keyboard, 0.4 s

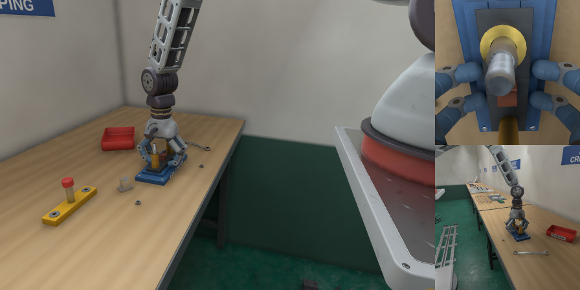R -151 395 760, 0 100 0, -97 0 25, 47, tips 18 -31 131, 18 32 131, -18 32 132, -18 -32 132. Base. Camera 416, 2 40 92, 100 -4 0

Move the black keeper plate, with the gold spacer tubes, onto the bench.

> r1 x23 thumb 0 11 -5 index 0 -18 -10 middle 0 -18 -10 ring 0 18 -10
